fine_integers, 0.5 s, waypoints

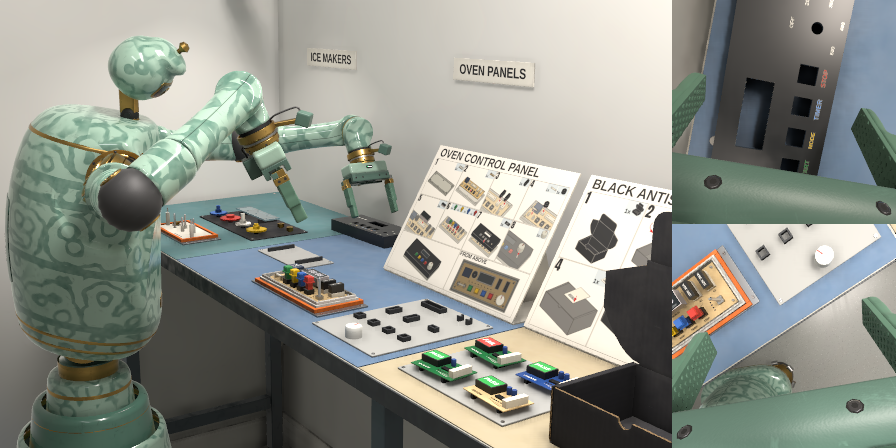R 406 -355 225, 43 1 -90, 1 -100 0, 109. L 682 284 70, 17 -40 -90, -92 -40 1, 110. Base. Camera 228 -1875 556, 16 96 -23, 99 -16 0
40633,-35451,22516,-30592,-220,-6933,10945,68216,28405,6996,23730,-15597,5370,10971,0,0,0

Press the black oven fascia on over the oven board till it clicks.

40656,-35425,22468,-30619,-189,-6913,10945,68062,28961,5778,23828,-15512,5402,10972,1,-20,-2
